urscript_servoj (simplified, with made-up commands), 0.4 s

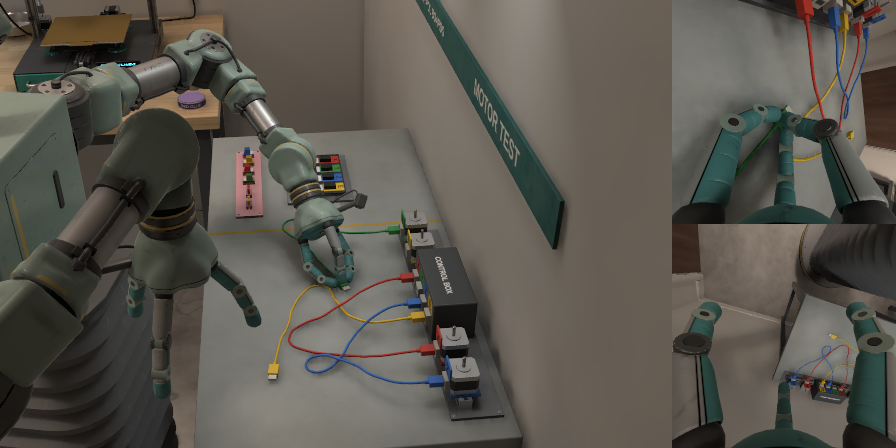R joints 113 51 -79 117 -116 139 109, 381 -244 296, 0 0 -100, 0 100 0, 142, tips 0 -82 147, 71 41 147, -71 41 147. L joints 84 70 -115 110 -76 17 -42, 495 255 15, 45 -62 -64, 37 -52 77, 6, tips 0 4 145, 14 -5 146, -13 -4 146. Torso joints 366. Base. Camera 650 -931 914, -11 83 -55, 99 13 -1
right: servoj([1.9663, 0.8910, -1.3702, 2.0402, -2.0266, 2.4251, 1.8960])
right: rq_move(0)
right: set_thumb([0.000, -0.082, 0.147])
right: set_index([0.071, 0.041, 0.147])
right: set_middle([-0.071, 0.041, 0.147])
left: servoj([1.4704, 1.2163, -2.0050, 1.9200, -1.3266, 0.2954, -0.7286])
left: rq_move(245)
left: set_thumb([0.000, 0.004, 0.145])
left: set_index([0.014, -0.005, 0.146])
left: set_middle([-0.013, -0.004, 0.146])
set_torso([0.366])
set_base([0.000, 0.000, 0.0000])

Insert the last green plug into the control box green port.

right: servoj([1.9669, 0.8916, -1.3691, 2.0421, -2.0259, 2.4256, 1.8973])
left: servoj([1.3401, 1.2679, -1.8496, 1.9523, -1.1258, 0.2236, -0.8415])
left: rq_move(255)
left: set_thumb([0.000, -0.008, 0.139])
left: set_index([-0.004, 0.002, 0.136])
left: set_middle([0.005, 0.003, 0.136])
set_base([0.000, 0.000, -0.0002])
